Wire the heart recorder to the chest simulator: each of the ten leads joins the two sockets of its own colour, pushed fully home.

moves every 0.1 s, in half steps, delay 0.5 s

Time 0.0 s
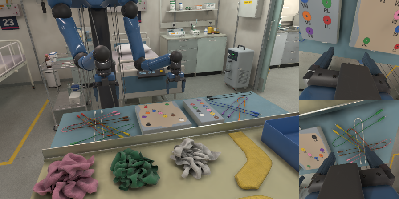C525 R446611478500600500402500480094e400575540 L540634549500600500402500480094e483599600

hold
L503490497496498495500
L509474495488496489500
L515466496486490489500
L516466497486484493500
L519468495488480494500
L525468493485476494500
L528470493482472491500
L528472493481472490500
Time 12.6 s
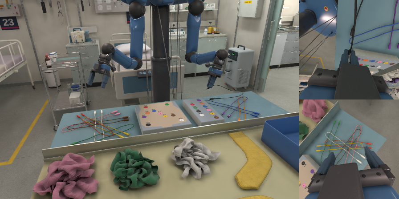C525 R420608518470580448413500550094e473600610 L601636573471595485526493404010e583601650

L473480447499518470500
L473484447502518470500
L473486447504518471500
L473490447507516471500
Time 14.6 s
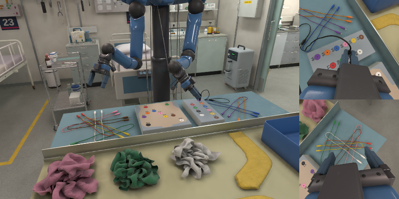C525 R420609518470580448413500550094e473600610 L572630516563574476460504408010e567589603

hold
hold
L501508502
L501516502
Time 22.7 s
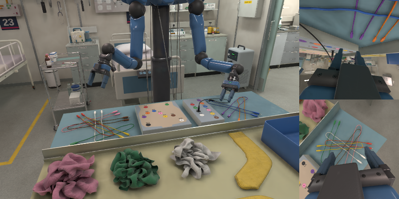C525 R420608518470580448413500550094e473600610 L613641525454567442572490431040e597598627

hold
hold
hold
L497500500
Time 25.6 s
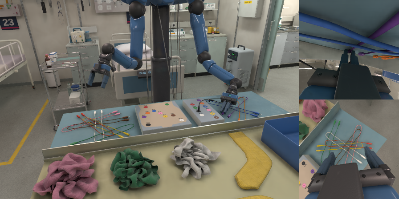C525 R420609518470580448413500550094e473600610 L611659520449557435579500438010e601596620

L500464503502504493500
L498458504503508487500
L495456507503512482500
L492456509505516475500
L490458510506520472500
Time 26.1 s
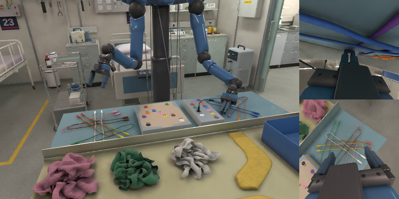C525 R420609518470580448413500550094e473600610 L611659520449557436579500438010e601596620

L489458512504522471500
L490458513504520471500
L487460516507520471500
L484462515507520471500
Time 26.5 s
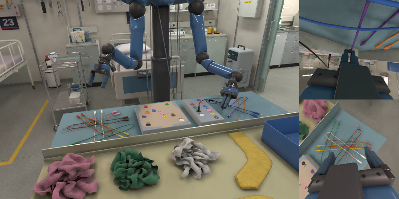C525 R420609518470580448413500550094e473600610 L610649521452565441573492432010e598597623

L481464518506520472500
L480464519506520472500
L478466521504520471500
L476470522506520469500
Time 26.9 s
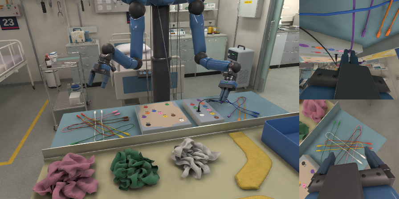C525 R420609518470580448413500550094e473600610 L608640524460577450559480422010e596598624

L473472524507520471500
L472474526506520472500
L472478526506520472500
L470480527507520471500
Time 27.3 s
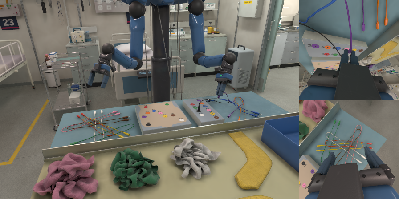C525 R420609518470580448413500550094e473600610 L604632528472587459541472413010e593598625

L469484528506520469500
L467490529504520471500
L466494528506520472500
L466498528507520471500
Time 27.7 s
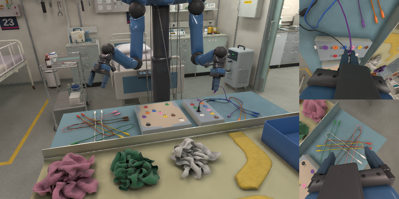C525 R420609518470580448413500550094e473600610 L598626533487593467520469407010e590599626

L467504529507520471500
L469510528506520472500
L471518524504520471500
L474526522506520469500
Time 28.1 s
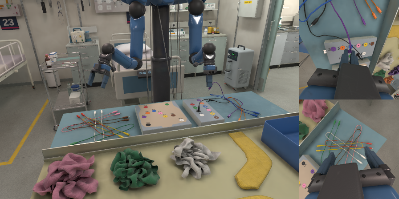C525 R420609518470580448413500550094e473600610 L591623540504596471499471404010e586600629

L480532519506520472500
L484536515506520472500
L489540512504520471500
L494542508506518472500
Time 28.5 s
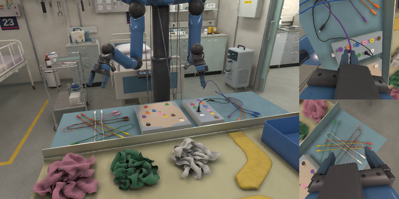C525 R420609518470580448413500550094e473600610 L584624546522594474478478405010e584600633

L498542504505514478500
L498536501503512485500
L500520500501506492500
hold
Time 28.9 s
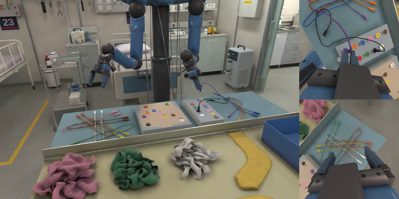C525 R420609518470580448413500550094e473600610 L580631549536589473462488408010e583601637

L500500500
hold
hold
hold
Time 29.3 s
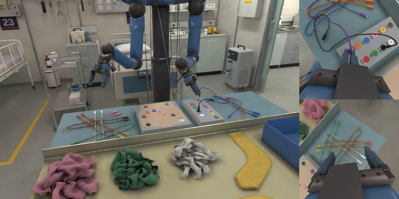C525 R420609518470580448413500550094e473600610 L579640550549583471450499413010e583601639

L500498500
hold
hold
L500508500
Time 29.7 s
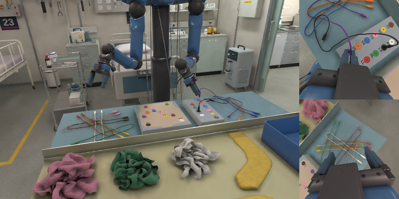C525 R420609518470580448413500550094e473600610 L579640550549582471450500414010e583601639

L500516500
L500516500
L500514500
L500514500
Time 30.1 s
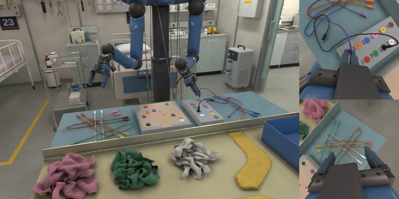C525 R420609518470580448413500550094e473600610 L579640550549582471450500414010e583601639

L500514500
hold
L500504500
hold
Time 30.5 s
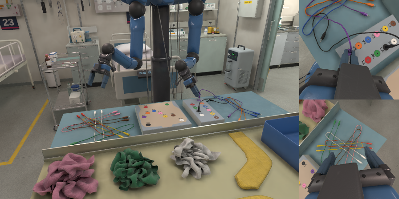C525 R420609518470580448413500550094e473600610 L579643550549582471450500413010e583601639

hold
L500508503501500502500
L500516503
L500516503504500502500
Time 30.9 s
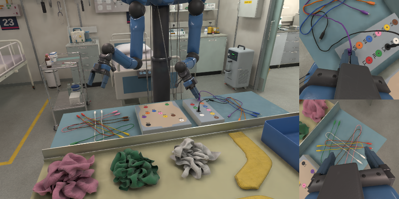C525 R420608518470580448413500550094e473600610 L579645550550582471450500414010e583601640

L500516503
L501514504
L501514504
L501514504505502503500
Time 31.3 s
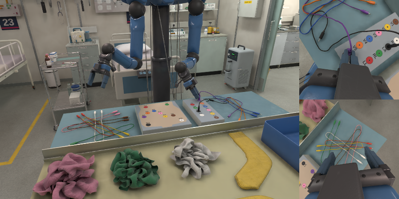C525 R420609518470580448413500550094e473600610 L579646550549582471450499414010e583601640

hold
hold
L501516504
L501520504507500505500
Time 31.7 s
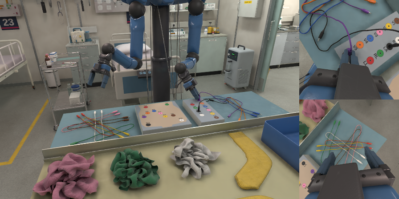C525 R420608518470580448413500550094e473600610 L579647550550582471450500414010e583601639

hold
hold
hold
L501514504504500502500
L500506503
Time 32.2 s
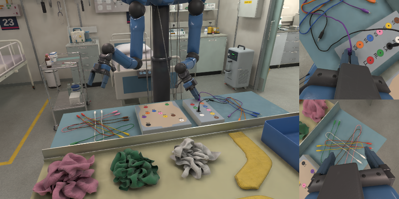C525 R420608518470580448413500550094e473600610 L579647550549582471449500414010e583601639

L501500502501500502500
L501496502
hold
hold
hold
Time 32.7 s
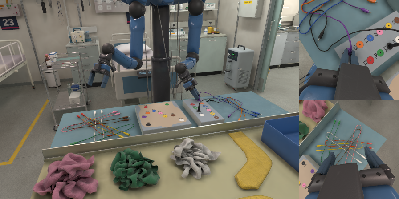C525 R420609518470580448413500550094e473600610 L579647550549582471449500414010e583601639

L500498500499498498511
hold
hold
L497500503
L488498507
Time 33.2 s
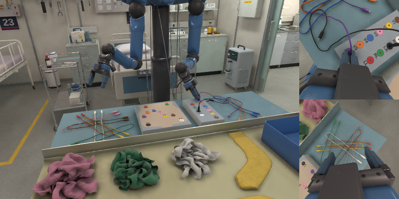C525 R420609518470580448413500550094e473600610 L579647550548583471449500414010e583601640

L480492514
L477478513502504499500
L479464512503508497500
L483458511508514494500
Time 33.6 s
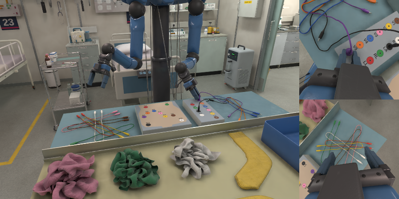C525 R420608518470580448413500550094e473600610 L579647550549582471450500414021e583601640

L489454509511522491519
L497452503512528490500
L504452499514530489500
L510452497515530487500
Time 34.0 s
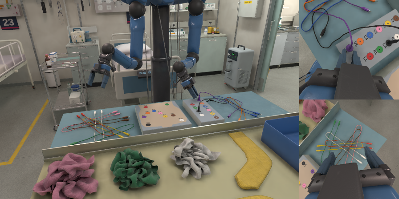C525 R420609518470580448413500550094e473600610 L575645552549582471449500414021e583601640

L515454493514530486500
L519456492514532486500
L522458489516532485500
L528462487516530485500
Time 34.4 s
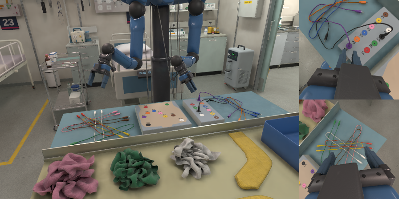C525 R420609518470580448413500550094e473600610 L572636554549581469438508422021e583601640

L531464485516530485500
L533468483516532485500
L536472484516532485500
L540476483515530483500
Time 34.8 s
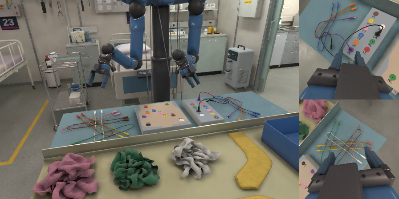C525 R420609518470580448413500550094e473600610 L575626553550580467423523440040e583601640

L539478481515530483500
L540480480515530483500
L542484479515530483500
L542488479516528482500
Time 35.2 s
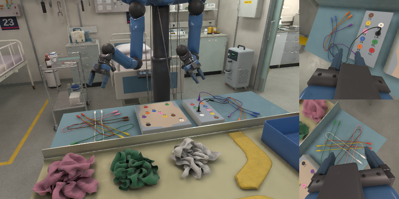C525 R420609518470580448413500550094e473600610 L582616549550579464414540467040e583601638

L543490480516528482500
L543494480516530482500
L545498479516530482500
L545502479516528482500
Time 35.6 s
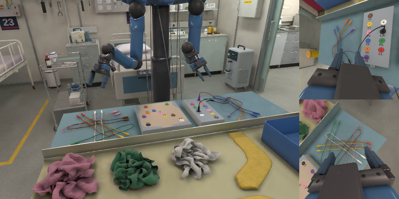C525 R420608518470580448413500550094e473600610 L591611545551577461415553493040e583601637

L543504480516528482500
L542506479516528482500
L542510479515528480500
L542512479515528480500
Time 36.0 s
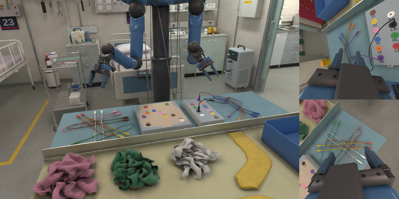C525 R420609518470580448413500550094e473600610 L601609541552575459425563519040e584600635

L542514481518528480500
L542516481518526480500
L540518480516526479500
L538520480516526479500
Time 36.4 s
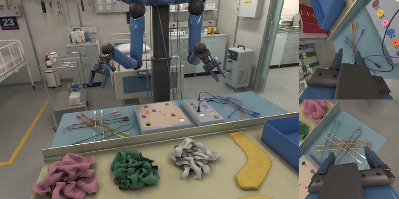C525 R420609518470580448413500550094e473600610 L611610536553573456441569542040e585600634

L537522482516526479500
L536524484516526479500
L536526484518526480500
L534528482518526480500
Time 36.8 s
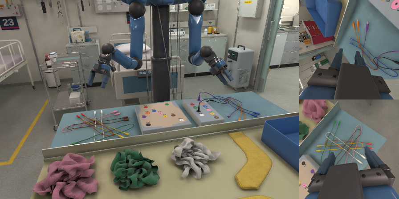C525 R420609518470580448413500550094e473600610 L620614531555570454462569562040e586600633

L534528482518526478500
L533530483518524478500
L531530485518524478500
L531532485518524478500
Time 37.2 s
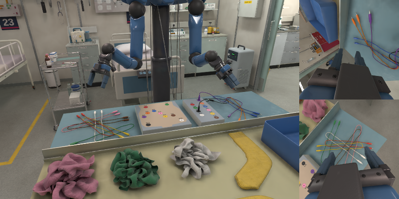C525 R420609518470580448413500550094e473600610 L628618527556568452484565574040e587600632

L530534486518524478500
L528534487518524478500
L525532487518522480500
L516518492511512488500
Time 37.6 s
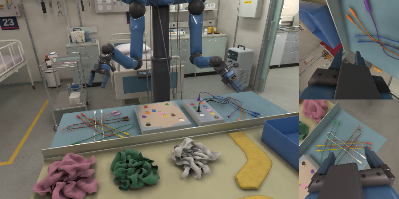C525 R420609518470580448413500550094e473600610 L636625523558565450513553584040e588600630

hold
L498500501
hold
hold
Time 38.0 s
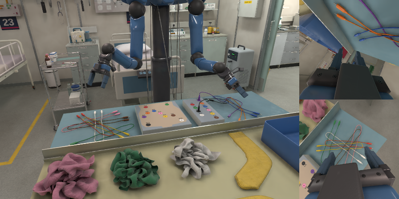C525 R420609518470580448413500550094e473600610 L643633519559562449537536586040e590599627

hold
L512516493507510489500
L523532487516520479500
L525538487519524476500
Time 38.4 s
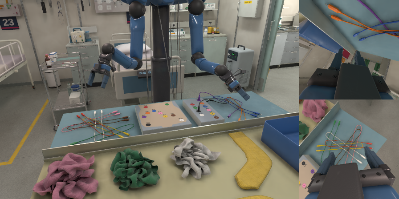C525 R420609518470580448413500550094e473600610 L645636518560562448543530585040e590599626

L522540489519522479500
L518540490518518480500
L515534490513516484500
L509522495506510492500
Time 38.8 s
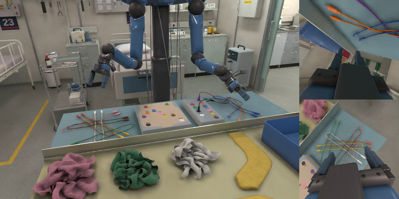C525 R420608518470580448413500550094e473600610 L646637518560561448547526584040e591599626

hold
hold
hold
L508508494502502499487
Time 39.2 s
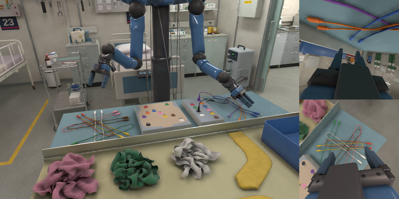C525 R420609518470580448413500550094e473600610 L651646515561558447563505578040e592598622

L517516486502506499500
L517522483500506500500
L513526487500506500500
L508526494500508500500
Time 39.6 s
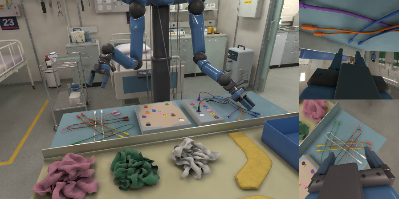C525 R420609518470580448413500550094e473600610 L652649514561557446566501575040e593597620

L503528497500508500500
L500522500
L500514500
hold
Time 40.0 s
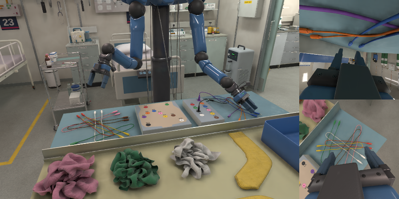C525 R420609518470580448413500550094e473600610 L655653511560557444569500573033e595596617

L500502500
hold
L500500500500500500473
hold
